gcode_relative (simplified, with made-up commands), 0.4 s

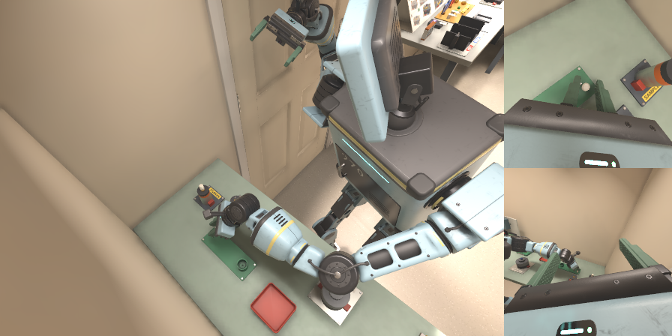R 192 -366 1364, 89 46 -7, 44 -79 44, 110. L 560 -188 914, 51 -34 -79, -55 -83 0, 27. Camera 579 267 1841, -23 -53 -82, -86 50 -8

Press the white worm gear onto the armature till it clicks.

T2 G91 G1 X0.0 Y-0.4 Z-20.6 A0.2 B0.0 C-6.4 S27.4
